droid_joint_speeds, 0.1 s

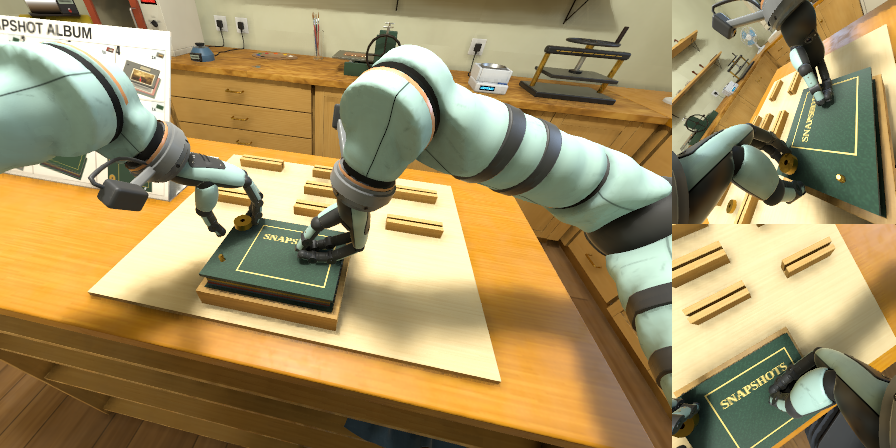R joints 104 55 -54 112 -114 112 -36, 493 -31 78, 12 78 -62, -9 -61 -79, 0, tips 13 33 104, 20 41 105, 4 37 103. L joints 105 63 -60 105 118 -78 32, 552 65 81, 0 0 -100, -53 85 0, 33, tips 12 -18 105, 20 -65 106, 5 -63 106. Torso joints 110. Base. Head -10 23. Camera 256 -16 333, 73 -16 -66, -17 -98 6

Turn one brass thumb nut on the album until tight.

[0.00, 0.00, 0.00, -0.01, 0.00, 0.00, -0.01, 1.00, 0.000, 0.000, 0.000, 0.000, 0.000, 0.000, 0.000, 0.000, 0.000, 0.06, 0.01, -0.02, 0.22, -0.07, 0.02, 0.24, 0.65, 0.000, 0.000, 0.000, 0.000, 0.000, 0.000, 0.000, 0.000, 0.000, 0.000, 0.000, 0.000, 0.00, 0.00, 0.00]
